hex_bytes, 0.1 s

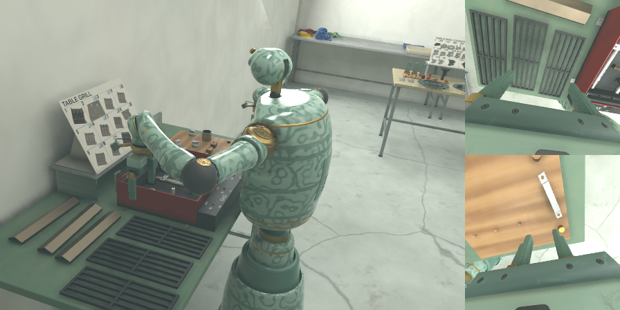R 201 822 2069, -1 100 0, 30 0 95, 40. L -220 688 1190, 1 100 0, 31 0 95, 110. Base. Camera 925, 4 42 91, 100 -10 0

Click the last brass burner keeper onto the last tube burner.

79F8B9871800800800A1D800800800800800800000800800800
